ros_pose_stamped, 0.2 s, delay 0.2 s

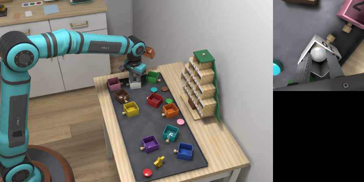R 686 307 33, 0 0 -100, -73 69 0, 30. Camera 487 -849 1050, 13 72 -68, 98 -18 -1
pose: {position: {x: 0.6863, y: 0.3069, z: 0.0332}, orientation: {x: -0.395, y: 0.919, z: -0.001, w: 0.000}}
gripper: {position: 0.0301}

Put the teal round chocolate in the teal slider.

pose: {position: {x: 0.6868, y: 0.3067, z: 0.0408}, orientation: {x: -0.395, y: 0.919, z: -0.002, w: 0.001}}
